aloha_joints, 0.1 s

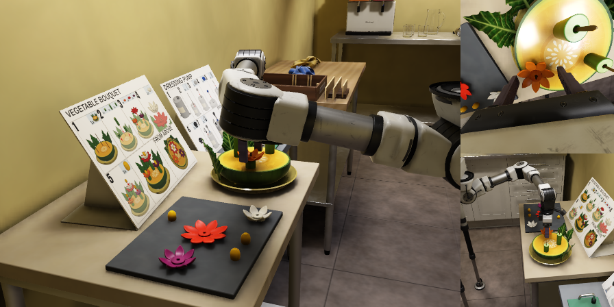R joints -31 102 86 100 77 91 110, 714 -180 103, 0 -1 -100, 0 -100 1, 78. Torso joints 571. Base. Camera 255 797 494, 44 -83 -34, -89 -46 -2
[-0.535, 1.780, 1.503, 1.753, 1.350, 1.589, 1.913, 0.71, 0.571, 0.000, 0.000, 0.000]

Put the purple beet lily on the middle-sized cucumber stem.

[-0.541, 1.790, 1.491, 1.752, 1.338, 1.600, 1.918, 0.71, 0.572, 0.000, 0.000, 0.000]
